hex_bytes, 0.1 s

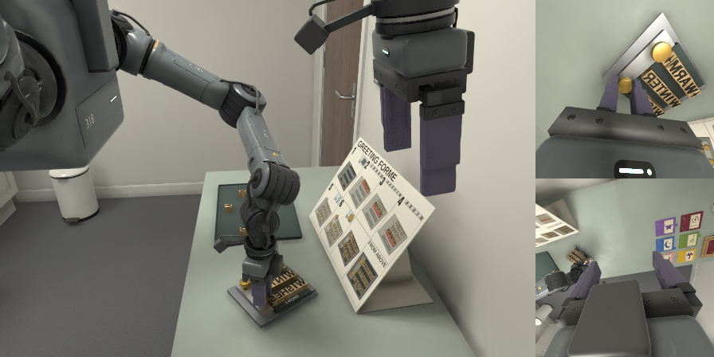R 143 165 365, 15 99 0, 5 -1 -100, 94. L -27 643 687, 0 100 0, 35 0 94, 25. Base. Camera 697, -1 45 89, 100 2 0

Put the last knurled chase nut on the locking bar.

80080080080080080000080480780780A7FF9AAFFF800800800
